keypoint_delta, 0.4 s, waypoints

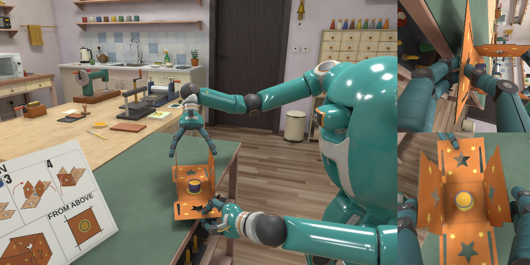R -21 383 892, 6 76 -65, -100 0 -9, 126, tips 0 -75 146, 12 74 146, -12 75 146. L 19 494 688, -62 33 71, -9 -93 36, 0, tips 0 7 144, 12 -6 146, -12 -5 146. Base. Camera 1319, 0 33 94, 100 0 0

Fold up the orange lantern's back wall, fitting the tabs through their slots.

R499500500500500500500500500t500500499i500500500m500499500 L496453520507557475509551465t500474483i500525486m500522487 B500500500
